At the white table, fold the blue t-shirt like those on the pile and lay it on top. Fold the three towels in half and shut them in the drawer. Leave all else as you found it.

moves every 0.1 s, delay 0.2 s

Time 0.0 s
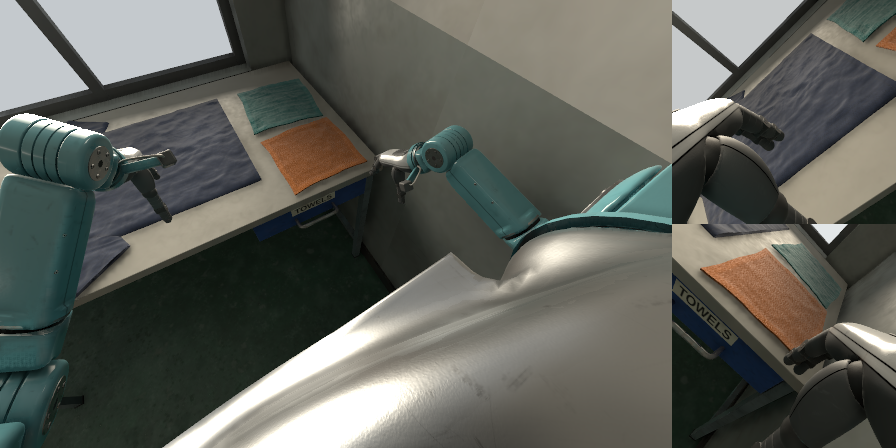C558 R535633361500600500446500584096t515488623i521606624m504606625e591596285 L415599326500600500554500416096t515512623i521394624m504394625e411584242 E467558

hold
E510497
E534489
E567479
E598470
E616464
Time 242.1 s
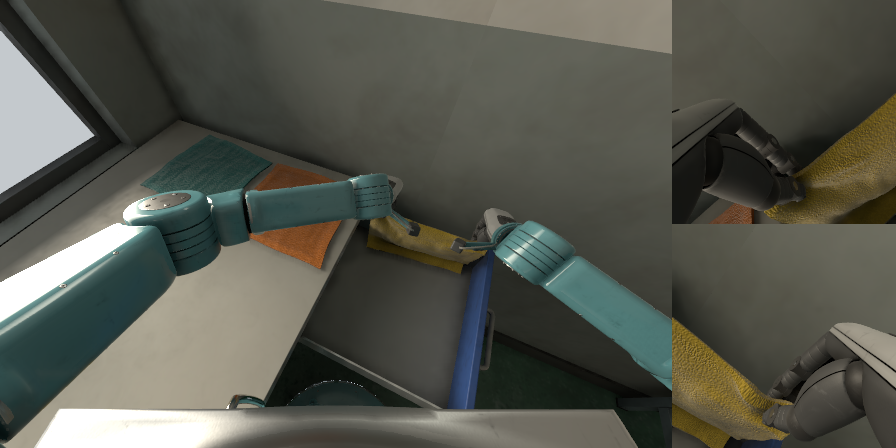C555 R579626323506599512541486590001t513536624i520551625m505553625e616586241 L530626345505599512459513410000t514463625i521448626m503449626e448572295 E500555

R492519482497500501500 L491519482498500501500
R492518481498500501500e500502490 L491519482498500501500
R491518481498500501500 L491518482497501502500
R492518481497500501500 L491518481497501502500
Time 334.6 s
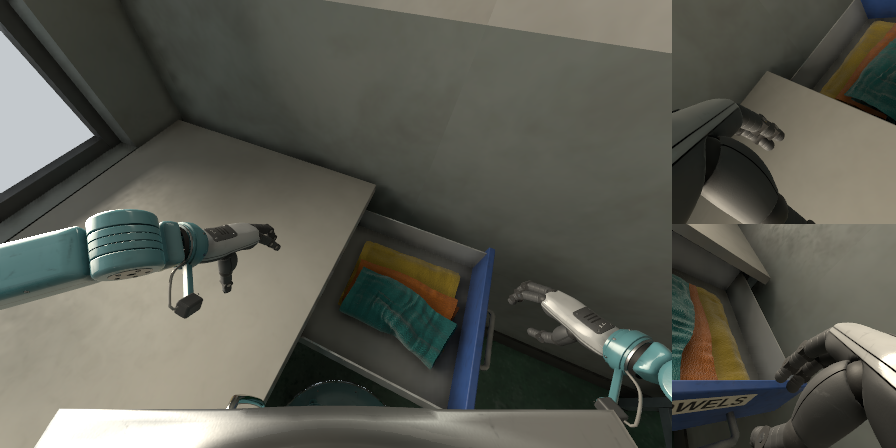C555 R595632285492597524469475592048t515516624i521578625m504579625e636534219 L460613304500600500437500422096t515512623i522395624m504394625e376563259 E500555

R511519488491494494500
R514526483487491492500
R516530478484488492500
R517531473482485494500
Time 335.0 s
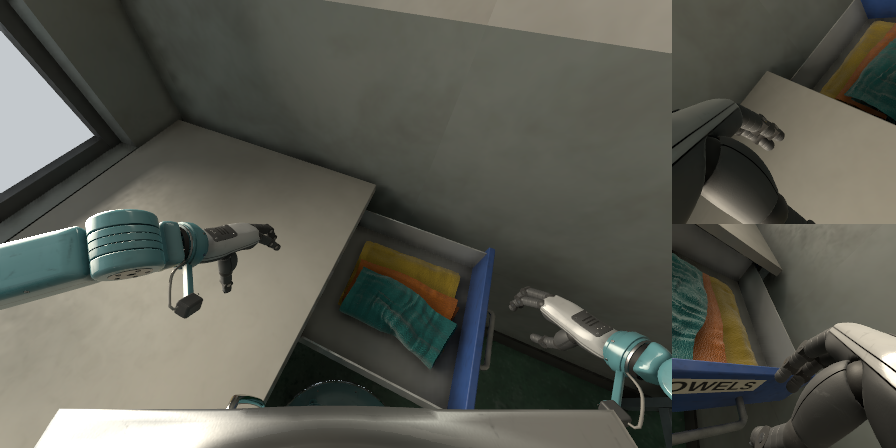C555 R598637282496598517464483592048t515516624i521578625m504579625e636535220 L460613304500600500437500422096t515512623i522395624m504394625e376563259 E500555

R516529471482482497500
R513525471483480501500e501510512
R508520474485480506500e501511514
R502514479490480511500e499514514
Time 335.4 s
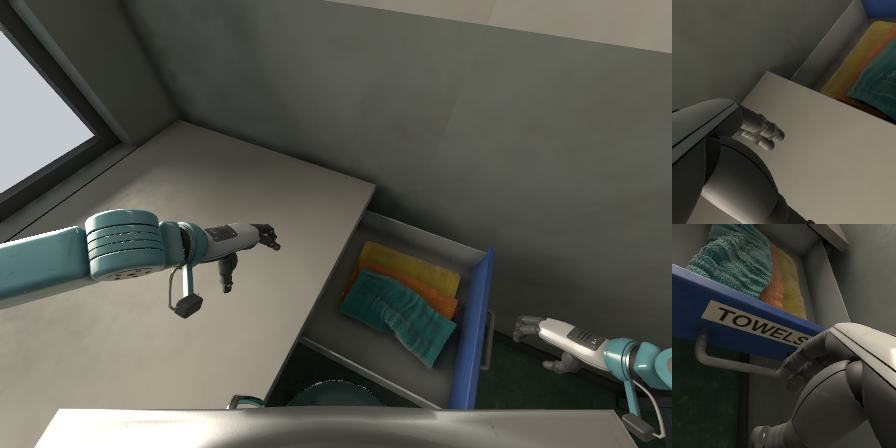C555 R604650270504600492444509582048t515515624i521578625m504579625e636537225 L460613304500600500437500422096t515512623i522395624m504394625e376563259 E500555

R497508486496481515500
R493501496502484519500
R491496504508487521500
R491492512514491521500e497517505
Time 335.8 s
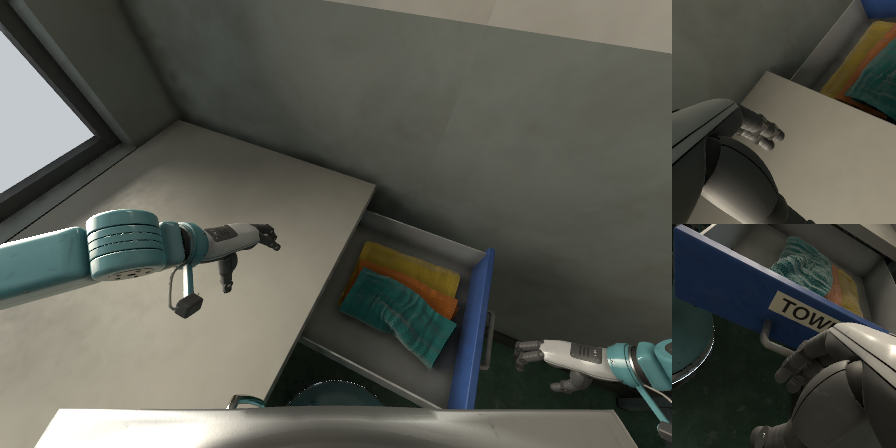C555 R606656261494597477421509561048t515516624i521578625m504579625e636543231 L460613304500600500437500422096t515512623i522395624m504394625e376563259 E500555

R493489518518494519500
R495488519521497518500
R499487521522500514500
R502488519519501510500
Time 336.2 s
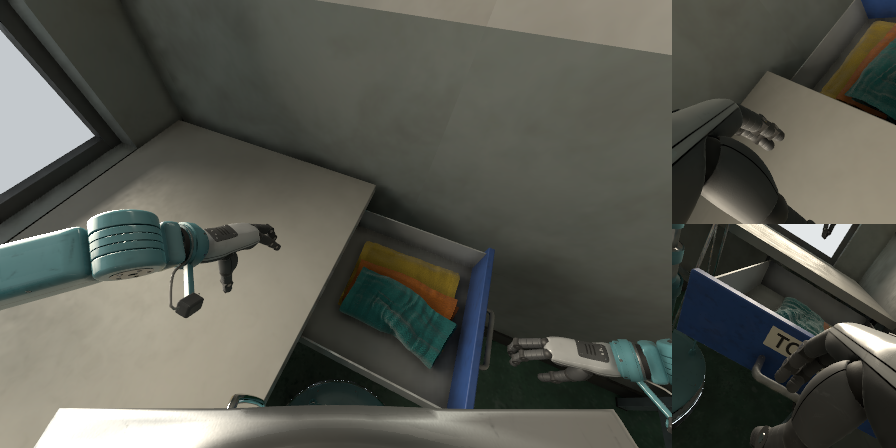C555 R601653266468594491415476547048t515516624i521578625m504579625e635550234 L460614304500600500437500422096t515512623i522395624m504394625e376564259 E500555

R502490514515501507500
R502494509510502504500
R501497505505501502500
R501499502502500501500
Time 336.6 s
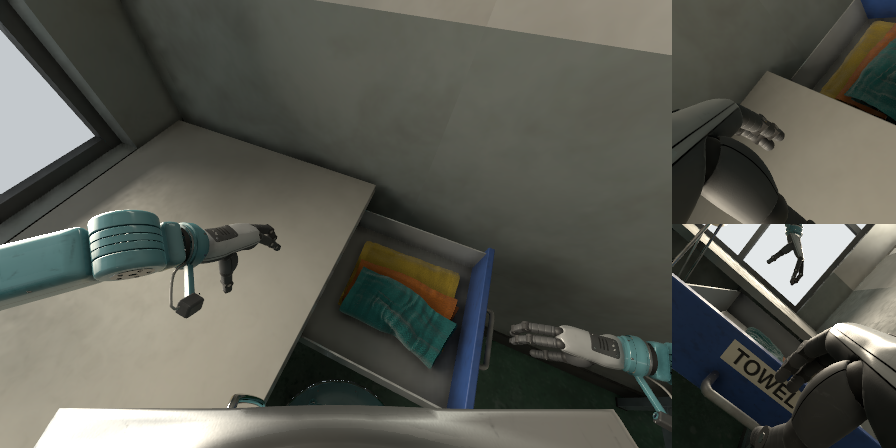C555 R601648274453587517422450537048t515516624i521578625m504579625e634555235 L460614304500600500437500422096t515512623i522395624m504394625e376564259 E500555

R500500500
hold
hold
hold
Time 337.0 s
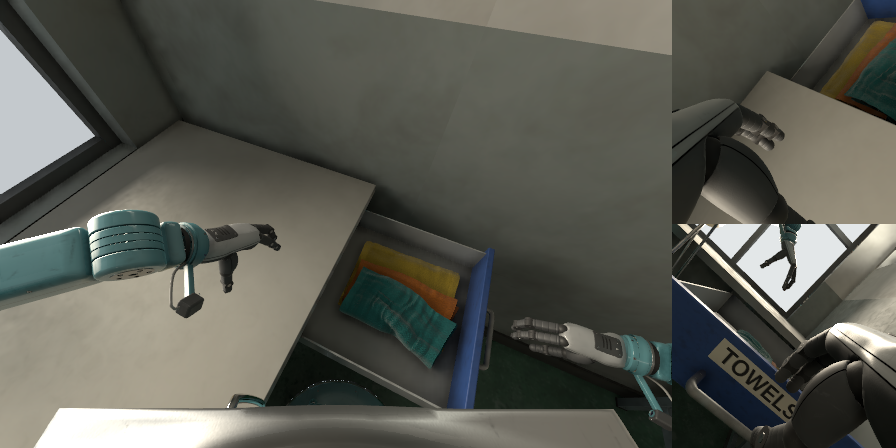C555 R601647276452585522423447535048t515516624i521578625m504579625e633556235 L460614304500600500437500422096t515512623i522395624m504394625e376564259 E500555

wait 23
R498505501501500501500t500504500i500496500m500496500
R496511502501500503500t500505500i500495500m500491500
R494517503502501504500m500495500
R492521504502501505500t500504500i500496500m500495500
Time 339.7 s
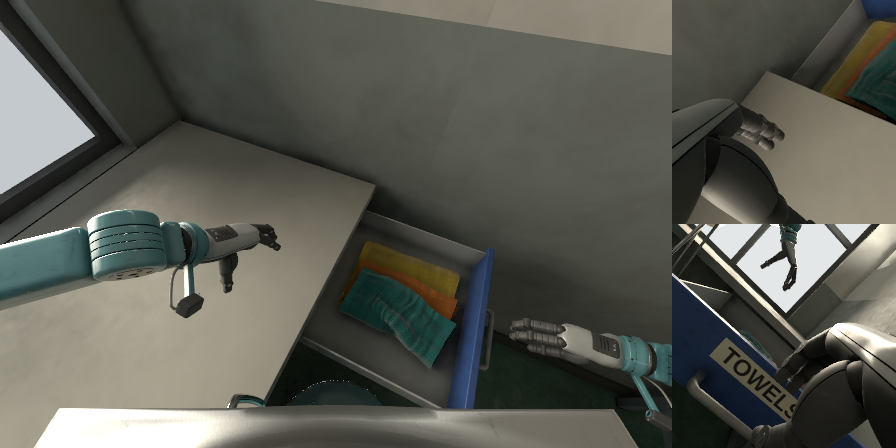C555 R601648276451584523424446535045t515517624i521576625m504577625e633556235 L460614304500600500437500422096t515512623i522395624m504394625e376564259 E500555

R490522504502500505500t500503500i500496500m500497500
R489521504503500505500t500503500i500496500
R489520505503500505500t500503500
R488519506502500504500t500504500i500498500m500499500
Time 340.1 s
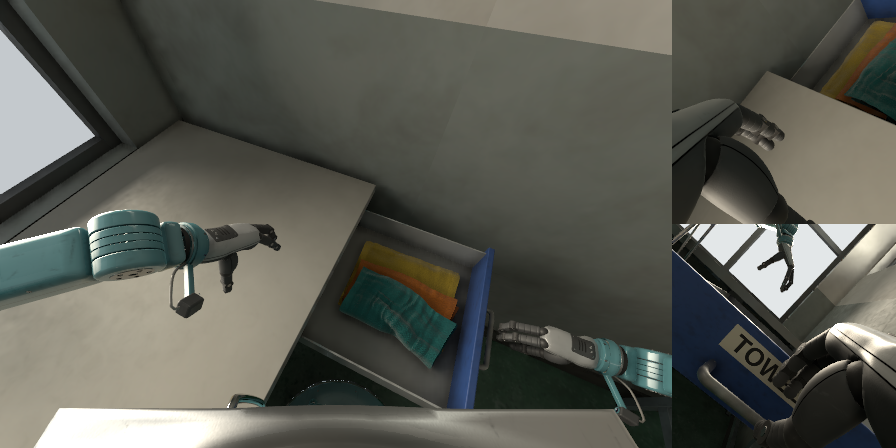C555 R597657278445579525428439533034t515522624i521571625m504570625e629568238 L460614304500600500437500422096t515512623i522395624m504394625e376564259 E500555

R489515505501500503500t500501500
R492510504501500502500t500504500i500498500m500498500
R496505502t501510498i500493499m500496499
Rt499500500i500501500m500501500
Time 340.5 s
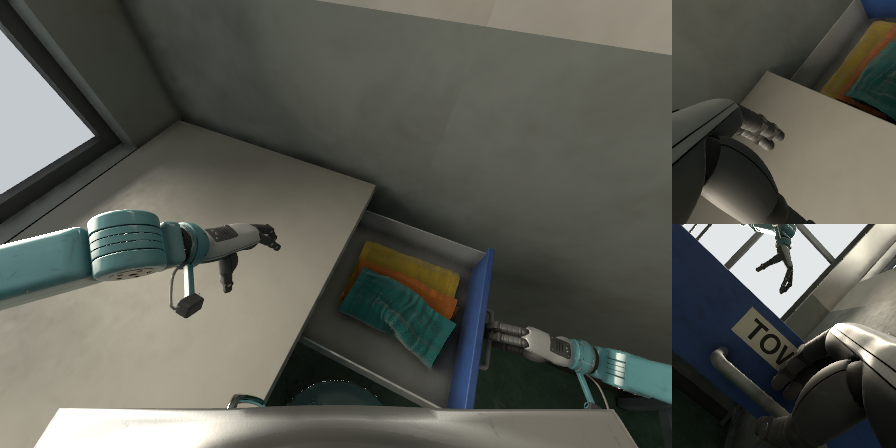C555 R592664280440575527432434531029t515524624i521569625m504569625e621580240 L460614304500600500437500422096t515512623i522395624m504394625e376564259 E500555

Rt500497500i500502500m500502500
Ri500504501
hold
hold
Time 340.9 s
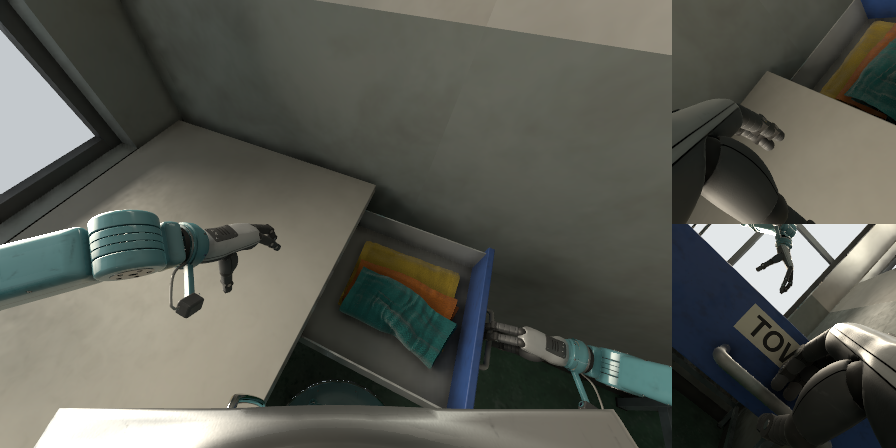C555 R591665280440575528432434531027t515526624i521568625m504569625e620582241 L460614304500600500437500422096t515512623i522395624m504394625e376564259 E500555

Rt500502500i500497500m500498500
Rt500504501i500494500m500496501
Ri500494500
Rt500504500i500494500m500495500
Rt500505500i500494500m500494500
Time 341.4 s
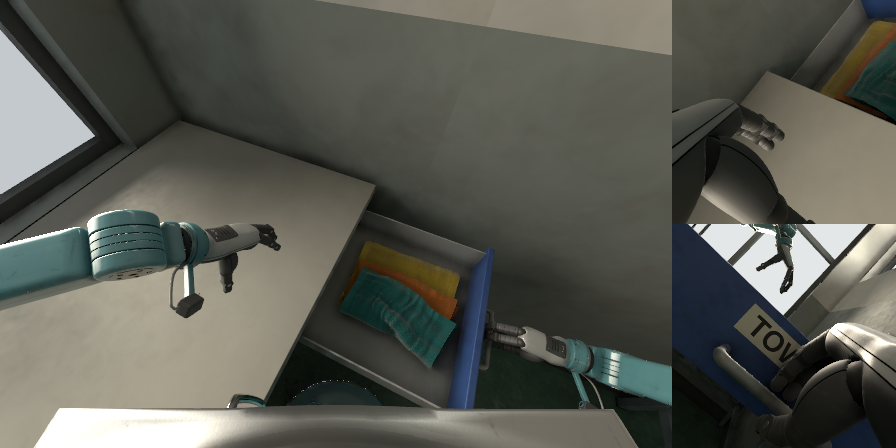C555 R591665280440575528432434531024t515527624i521565626m504567626e620582241 L460614304500600500437500422096t515512623i522395624m504394625e376564259 E500555

Rt500505500i500494500m500494500
Rt500505500i500494500m500494500
Rt499505500i500494500m500494500
Rt499506500i500493500m500494500
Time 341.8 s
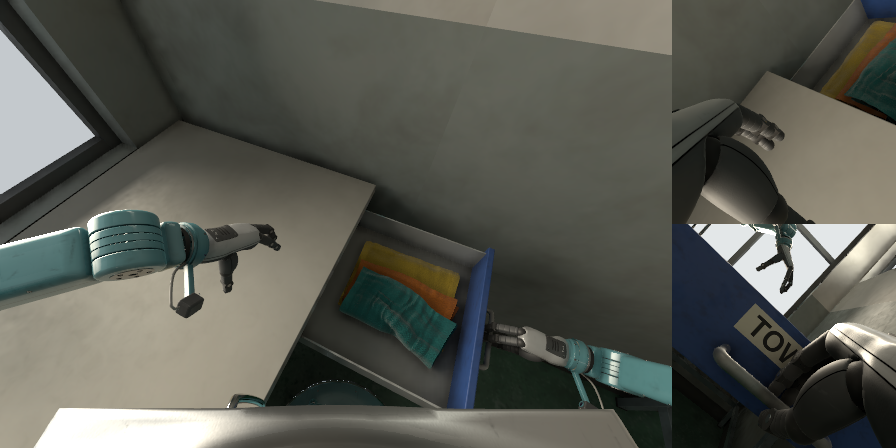C555 R591665280440575528432434531013t516532625i521558626m504560626e620582241 L460614304500600500437500422096t515512623i522395624m504394625e376564259 E500555

Rt500500499i500498499m500494499
Rt500506498i500495498m500498499
Rt501513495i499491495m501497497
Rt502521493i499487495m501495497
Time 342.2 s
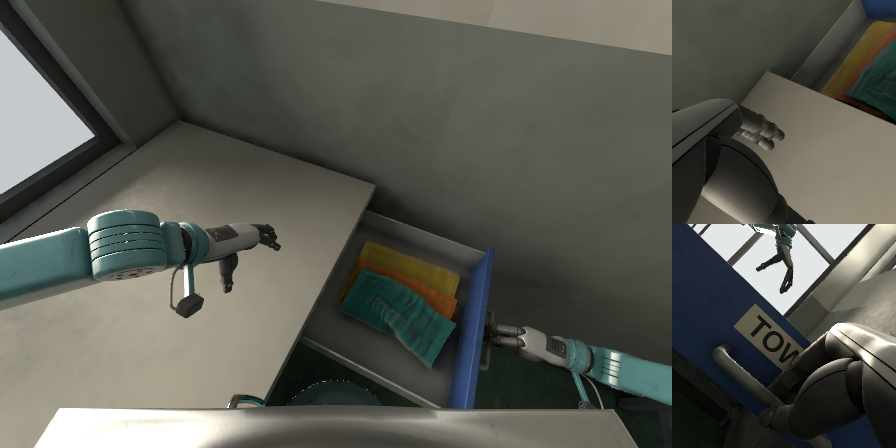C555 R591664280440575528432434531008t515533625i521555627m504555626e620582241 L460614304500600500437500422096t515512623i522395624m504394625e376564259 E500555

Rt502522492i499486494m501494496
Rm500494497
Rt502520493i498486494
hold
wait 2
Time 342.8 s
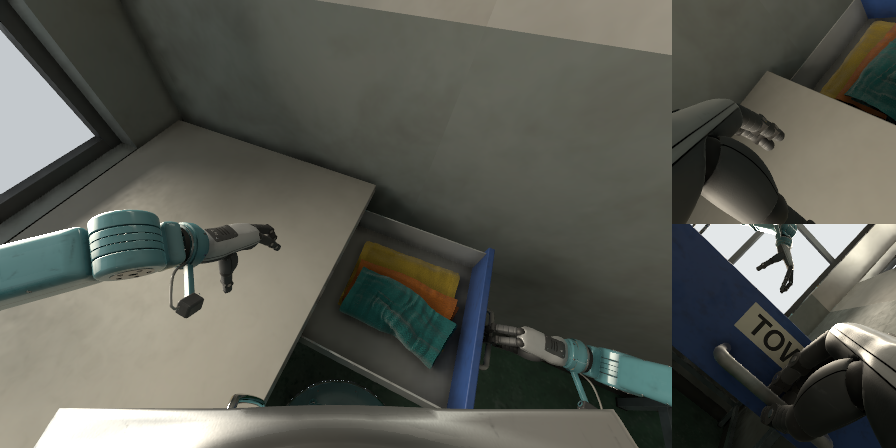C555 R591665280440575528432434531004t515535624i521554626m504555625e620582241 L460614304500600500437500422096t515512623i522395624m504394625e376564259 E500555

R500499500
R496499502
R492499504
R487499506
R484498508
R482498509
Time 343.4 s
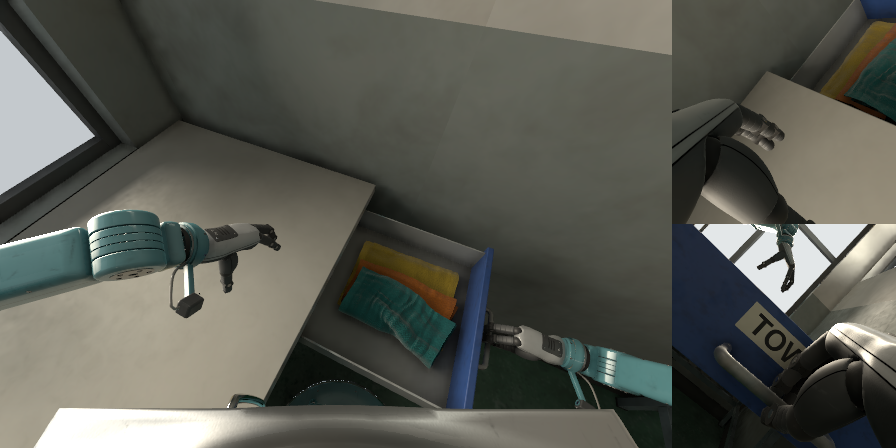C555 R589665281440575528432434531002t515535624i521551625m504553624e620582241 L460614304500600500437500422096t515512623i522395624m504394625e376564259 E500555

R481498509
R479498510
R478498510
R476497511
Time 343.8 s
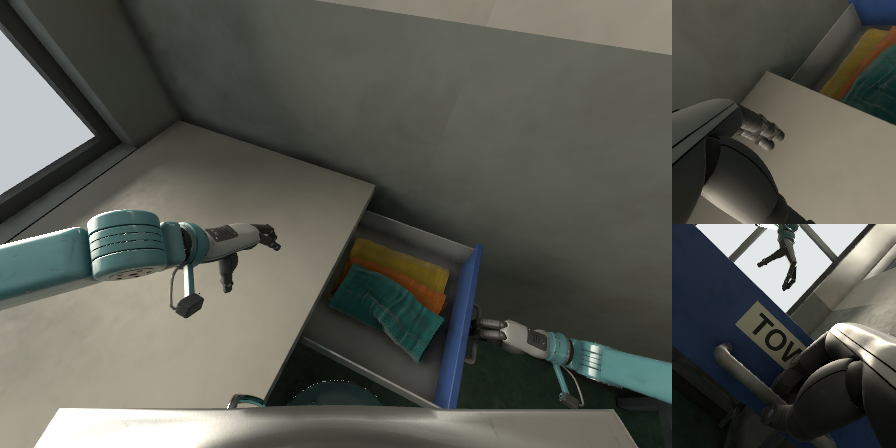C555 R582665284440575528432434531002t515535624i521551624m504552624e620581242 L460614304500600500437500422096t515512623i522395624m504394625e376564259 E500555

R475497512
R473497512
R472497513
R472497513
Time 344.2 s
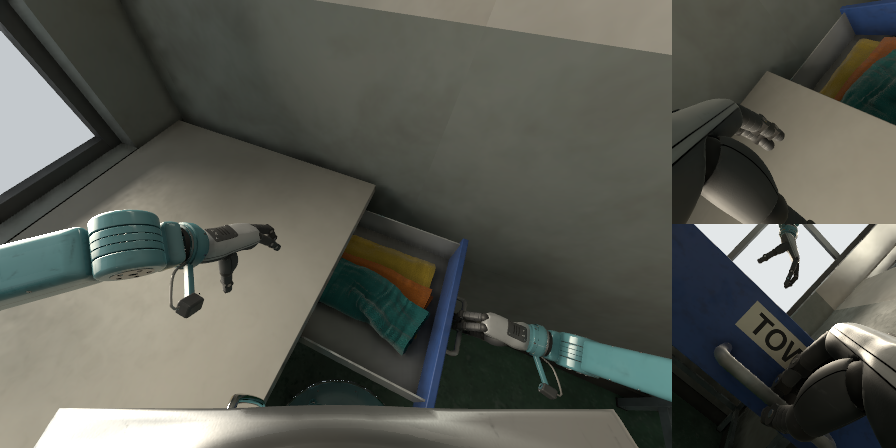C555 R573665288440575528432434532001t515535624i521550624m504552623e620581243 L460614304500600500437500422096t515512623i522395624m504394625e376564259 E500555

R471497513
R471497513
R470497513
R470497513
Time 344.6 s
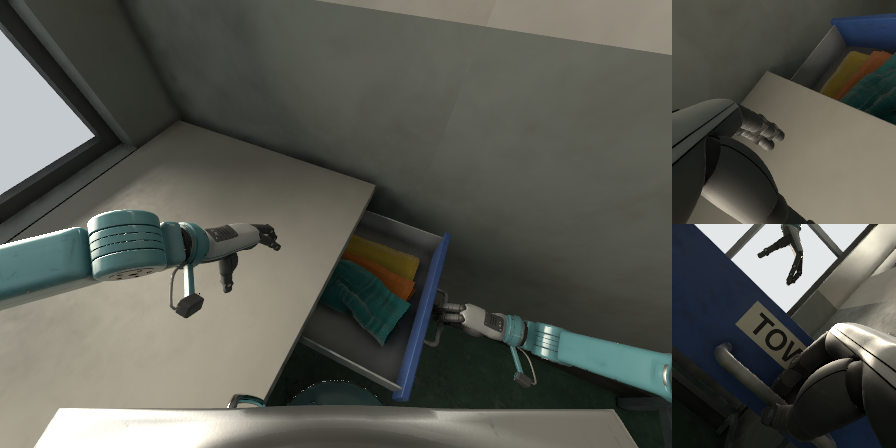C555 R563665293440575528432434532001t515535624i521550624m504552623e618583245 L460614304500600500437500422096t515512623i522395624m504394625e376564259 E500555

R469497513
R469497513
R469497513
R469497513
